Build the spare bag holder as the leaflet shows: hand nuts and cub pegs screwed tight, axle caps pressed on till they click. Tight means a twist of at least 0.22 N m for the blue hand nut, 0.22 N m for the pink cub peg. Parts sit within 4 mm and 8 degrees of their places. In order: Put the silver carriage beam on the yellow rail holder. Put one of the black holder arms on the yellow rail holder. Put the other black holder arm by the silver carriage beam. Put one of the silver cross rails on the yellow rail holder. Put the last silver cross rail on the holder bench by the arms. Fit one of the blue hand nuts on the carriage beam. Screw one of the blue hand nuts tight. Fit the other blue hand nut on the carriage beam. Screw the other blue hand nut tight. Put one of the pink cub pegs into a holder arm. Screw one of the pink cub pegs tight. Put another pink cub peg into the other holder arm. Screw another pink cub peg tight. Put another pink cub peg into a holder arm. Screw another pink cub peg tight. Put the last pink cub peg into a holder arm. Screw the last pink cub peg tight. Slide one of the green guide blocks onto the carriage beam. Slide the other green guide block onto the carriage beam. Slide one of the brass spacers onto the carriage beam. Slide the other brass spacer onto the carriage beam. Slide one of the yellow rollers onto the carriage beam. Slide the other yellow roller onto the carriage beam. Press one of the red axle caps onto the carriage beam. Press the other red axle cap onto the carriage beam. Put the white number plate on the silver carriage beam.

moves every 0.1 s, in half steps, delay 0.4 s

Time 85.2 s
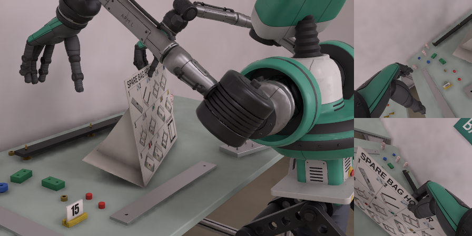C517 R479568596499600501400499504000t516539624i522552625m504550623r487548622l473549608e575536640 L442549478499600500581500441096t515510624i521397625m504396625r488396622l473400604e522546426

R502494501
R502488501
R500480500
R501472498t502534482r501495497
R501460498
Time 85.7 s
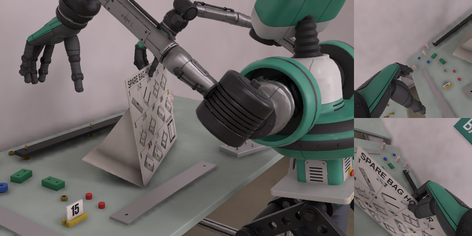C517 R480568596500600501400500504000t516539624i522552625m504550623r487548621l473549608e575536640 L442549478499600500581500441096t515510624i521397625m504396625r488396622l473400604e522546426

R502448501
R504440508
R509436524500498500500
R516446543e521488507
R520462563500496500500e531494516
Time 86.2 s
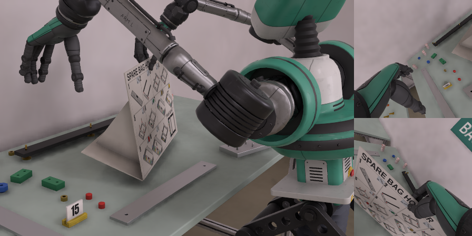C517 R480560595500600501400500504000t516539624i522552625m504550623r487547621l473549608e575533638 L442549478499600500581500441096t515510624i521397625m504396625r488396622l473400604e522546426

R525478575500494500500e536506524
R525486579500494500500e536512526
R525492579500496500500e536518526
R526492577500496500500e533516523
R527498575500494500500e531514520
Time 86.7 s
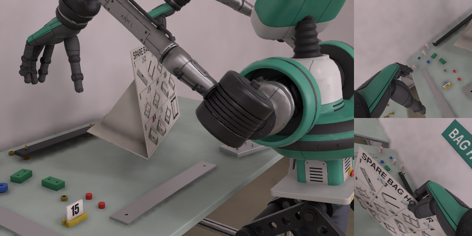C517 R483549605500600501400500502000t516539624i522552625m504550623r487547621l473549608e578531639 L442549478499600500581500441096t515510624i521397625m504396625r488396622l473400604e522546426

R526500577500494500500m501493496r502495498
R525502579500496500500
R526502577500496500500
R525508575501494498500
R525518573501494498500
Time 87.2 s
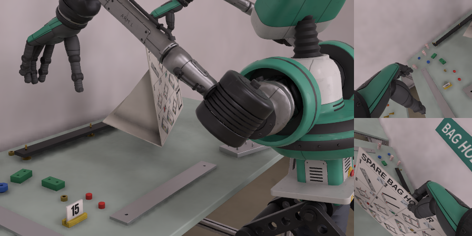C517 R489548625499600500400499497000t516539624i522552625m504550623r487547621l473549608e587534645 L442549478499600500581501441096t515510624i521397625m504396625r488396622l473400604e522546426

R519528559
R512534535
R504532514e517512505
R502526501
R501516498
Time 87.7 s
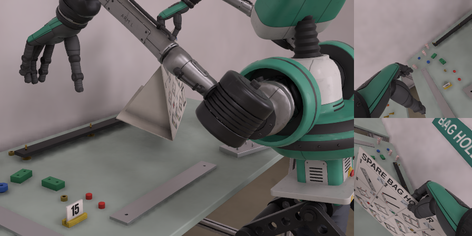C517 R495551645500600500400500492000t516539624i522552625m505550623r488547621l473549608e593539649 L442549478499600500581501441096t515510624i521397625m504396625r488396622l473400604e522546426

R501510498
R500506500
hold
hold
hold
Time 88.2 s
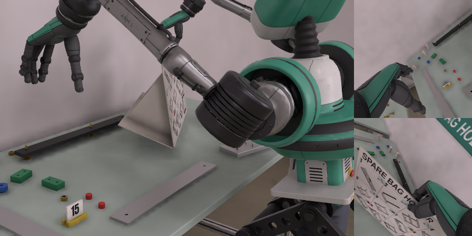C517 R495559648500600500400500492000t516539624i522552625m505550623r488547621l473549608e597543651 L442549478499600500581501441096t515510624i521397625m504396625r488396622l473400604e521546426

R501506498499496502500
R501516498
R502526501500494500500
R500526500
R501524498
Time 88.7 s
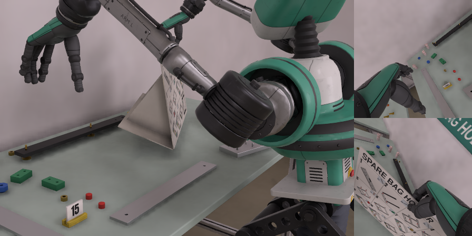C517 R495559648500600500400500492000t516539624i522552625m505550623r488547621l473549608e597543652 L442549478499600500581500441096t515510624i521397625m504396625r488396622l473400604e521546426

R501520498
R503514499
R500508500
R489504501
R479504502
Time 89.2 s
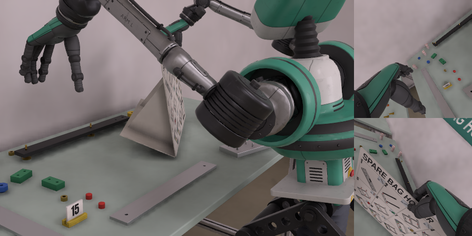C517 R495567648499600500401500489000t516539624i522552625m505550623r488546621l473549608e598547653 L442549478499600500581500441096t515510624i521397625m504396625r488396622l473400604e521546426

R466506502
R457508503
R453512504e458498487
R448516505e455498484
R448520505t501533483i497481491r501495497e455498482
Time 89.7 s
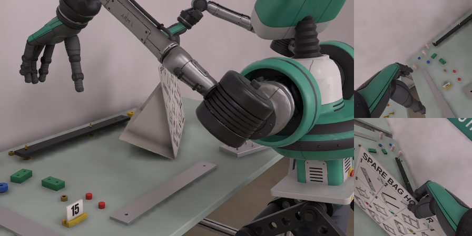C517 R491569648500600500401500489000t516539624i522552625m505550623r488547621l473549608e595548652 L442549478499600500581500441096t515510624i521397625m504396625r488396622l473400604e521546426

R451522503
R457522503501500503500
R463522503
R472518504
R480514502t501534482l502499500
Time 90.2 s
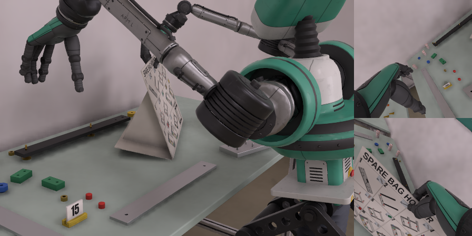C517 R480572649500600500401500489000t516539624i522552625m505550623r488547621l473550608e585547648 L442549478499600500581500441096t515510624i521397625m504396625r488396622l473400604e522546426

R491510501
hold
hold
R502506501t500527488i498484493m500495497r500496498
R504506499t500509497i499494498m500498499r500499499l500499500
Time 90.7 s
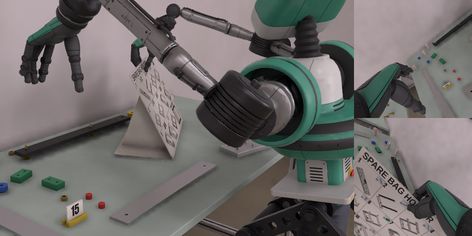C517 R472575650501600500401501489000t516538624i522553626m505550623r488547621l473551609e576548644 L442549478499600500581500441096t515510624i521397625m504396625r488396622l473400604e522546426

Rt500499500i500501500m500501500r500501500l500501500
R504504501t500499500i500501500m500501500r500501500l500501500
Rt500498500i500501500m500502500r500502500l499502500
R501498503t500498500i500501500m500502500r500502500l499502500
R501490498t499495500i500506499m500506500r501507500l500507500
R501482498t498490500i500512499m500513502r501513500l499514500
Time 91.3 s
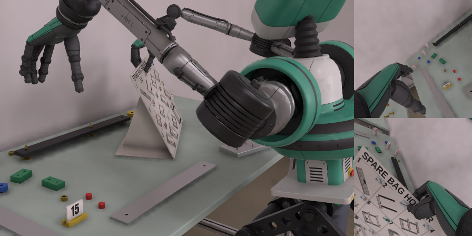C517 R473576649500600500401500489003t517536624i522556626m505551623r488549622l473552609e577548644 L442549478499600500581500441096t515510624i521397625m504396625r488396622l473400604e522546426

R503470499t498486500i499517499m499518502r500517500l499518500
R500460500t499487500i499514500m499516501r500517500l500516500
R500452500m499511500r499511500l500512500
R500456500r499509500l501507500
R500468500t500499500
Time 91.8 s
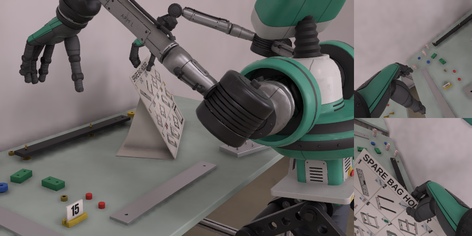C517 R473574650499600500401499489021t516528624i522565625m505562624r489559621l472563610e578548645 L442549478499600500581501441096t515510624i521397625m504396625r488396622l473400604e522546426

R501482498r500503500
R502492501
hold
hold
hold
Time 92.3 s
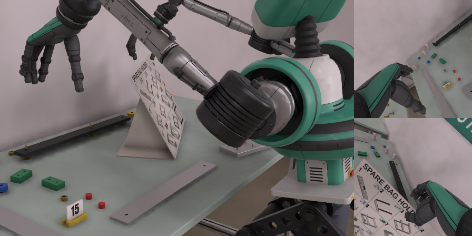C517 R473564649499600501401499489044t515517624i521576625m504576625r487576622l472579610e576544643 L442549478499600500581501441096t515510624i521397625m504396625r488396622l473400604e522546426

hold
hold
hold
R499500502
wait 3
R501478498 L495510517t500492501i500507501m500505500r500506500l499506503
R501456498498500499500 L486522538501498498500t500487501i500513501m500511500r500511500l500510504
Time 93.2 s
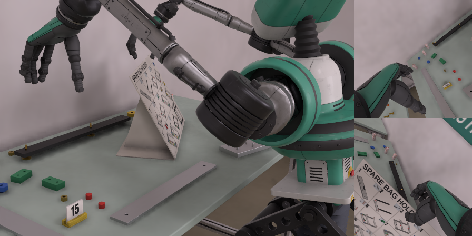C517 R473564650499600501401499489044t515517624i521576625m504576625r488577622l473579610e575543642 L442549478499600500581500441096t515510624i521397625m504396625r488396622l473400604e522546426

R500440500 L478536562501496498500t500487500i500512500m500512500r500512500l500505502
R500442500 L474546576500494500500t500497500i500502500m500501500r500504500
R500446500 L471552585500494500500t500490500i500503500m500503500r500505500l499499500
R500454500 L470550587502494501500t500498500i500501500r500502500
R500472500 L470552587502494501500m500505500r500503500
L471552585500494500500t500498500m500501500
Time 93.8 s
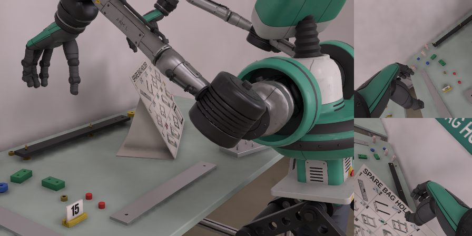C517 R473557650499600500401499489044t515517624i521576625m504576625r488577622l473579610e573540640 L439553485500600500582500442075t515498625i521409626m504406625r488406622l473410609e518547428

L471550585499494502500t501486499i500505500m500503500
L470548587499494502500t501500500i500499500m500501500
L470550587499494502500t500506500i500500499m500502500
L472550583500494500500e459538563
L479540567
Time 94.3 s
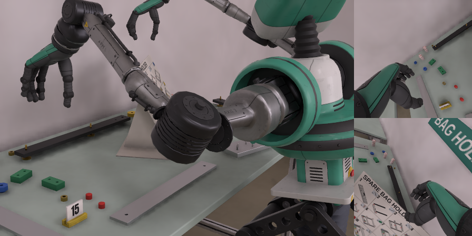C517 R473547649499600500401499489044t515517624i521576625m504576625r488577622l473579610e570536635 L431568508501600501585499447067t515492625i521411626m504410626r488411622l472409609e498563441

L486526544499496502500
L493512523
hold
L500500500502500501500
hold
